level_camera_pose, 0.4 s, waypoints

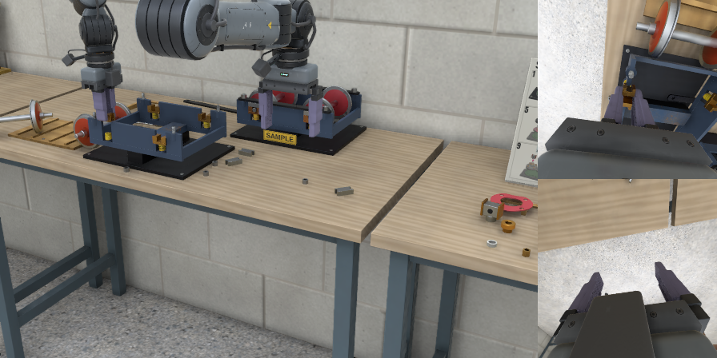R 40 428 1282, 0 100 0, 88 0 -47, 94. L -407 515 1636, 1 100 -1, 48 0 88, 19. Base. Camera 638, 0 39 92, 100 0 0
R510607570500600500588500453094 L398629659501600499548500588019 B500500500

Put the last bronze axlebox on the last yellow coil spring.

L398636659501600499548500588014
